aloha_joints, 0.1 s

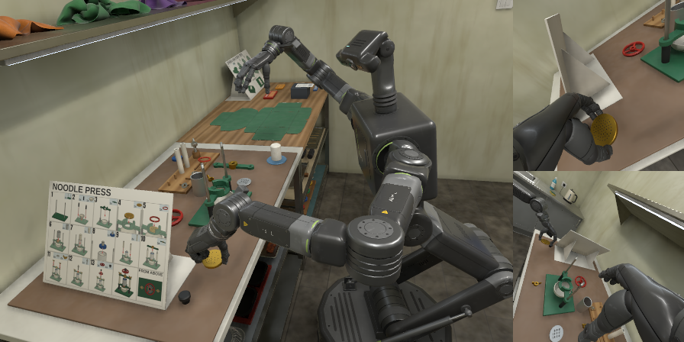R joints 126 69 -70 108 111 -75 7, 439 -237 385, 22 19 -96, 71 64 29, 96, tips 15 -12 123, 21 106 124, 4 106 125, -13 107 122, -28 104 102. L joints 107 66 -98 99 86 -52 23, 562 298 101, -3 -12 -99, -96 26 0, 53, tips 14 -11 124, 24 -79 125, 6 -78 125, -10 -43 56, -22 -42 51. Torso joints 187. Base. Camera 352 997 736, 8 -87 -48, -99 -4 -10
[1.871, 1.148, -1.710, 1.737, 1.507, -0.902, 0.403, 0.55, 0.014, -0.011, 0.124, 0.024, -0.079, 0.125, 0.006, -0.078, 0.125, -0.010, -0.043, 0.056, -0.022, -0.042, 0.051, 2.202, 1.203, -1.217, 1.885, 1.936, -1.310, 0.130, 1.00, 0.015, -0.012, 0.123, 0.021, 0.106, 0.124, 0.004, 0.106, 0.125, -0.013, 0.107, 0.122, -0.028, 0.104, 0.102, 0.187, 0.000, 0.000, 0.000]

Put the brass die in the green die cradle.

[1.916, 1.072, -1.724, 1.852, 1.386, -0.959, 0.629, 0.40, 0.015, -0.025, 0.123, 0.023, -0.073, 0.125, 0.006, -0.072, 0.124, -0.010, -0.043, 0.056, -0.021, -0.041, 0.052, 2.202, 1.203, -1.217, 1.885, 1.936, -1.311, 0.129, 1.00, 0.015, -0.012, 0.123, 0.021, 0.106, 0.124, 0.004, 0.106, 0.125, -0.013, 0.107, 0.122, -0.028, 0.104, 0.102, 0.187, 0.000, 0.000, 0.000]
